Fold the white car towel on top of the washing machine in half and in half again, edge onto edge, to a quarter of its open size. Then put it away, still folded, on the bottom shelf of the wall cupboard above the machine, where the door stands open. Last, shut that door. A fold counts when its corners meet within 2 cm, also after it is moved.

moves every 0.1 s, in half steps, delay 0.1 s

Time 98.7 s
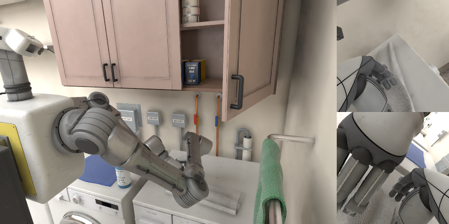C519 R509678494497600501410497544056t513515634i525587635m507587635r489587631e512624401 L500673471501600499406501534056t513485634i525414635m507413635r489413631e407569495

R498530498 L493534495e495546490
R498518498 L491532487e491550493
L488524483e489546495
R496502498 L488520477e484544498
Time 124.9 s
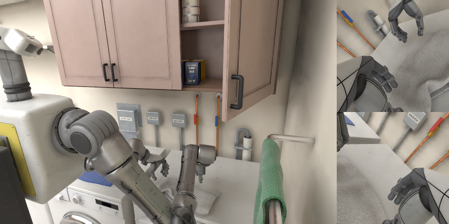C519 R533668478499600504505496600040t514523634i525578635m506579635r489579631e498638374 L481668485504600502418504443040t514477634i525421635m507421635r488421632e370635472

R537502468500540498500 L506502542500478500500e521474528
R537502468498538498500 L506502542500478500500e521470532
R537502468498538500500 L506502540502478500500e523470530
R537504470498536500500 L506502538502478500500e524476518
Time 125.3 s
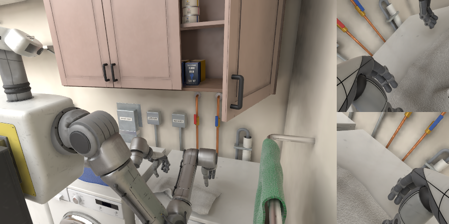C519 R541669472500600504533496594040t514523634i525578635m506579635r489579631e492641373 L482669493503600502428504431040t514477634i525421635m507421635r488421632e374630476

R530502475500530498500 L503502530500482502500e521482512
R520500482500522498500 L502500520500488500500e517484510
R507500489 L501498510500494500500
hold
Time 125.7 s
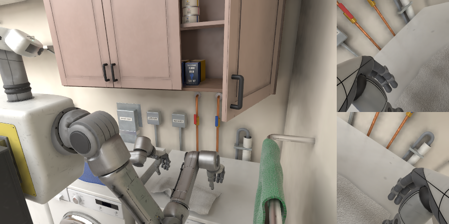C519 R548670467501600504551496586040t514523634i525578635m506579635r489579631e488643373 L483670500502600502437503423040t514477634i525421635m507421635r488421632e377626480

hold
hold
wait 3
L500498498
hold
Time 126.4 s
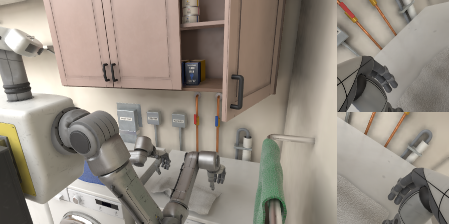C519 R548670466501600504553496584040t514523634i525578635m506579635r489579631e488643373 L484670500502600503438503422040t514477634i525421635m507421635r488421632e378626480

hold
hold
R500504502492502505500 L496506500
R501510506483502510500 L496518500
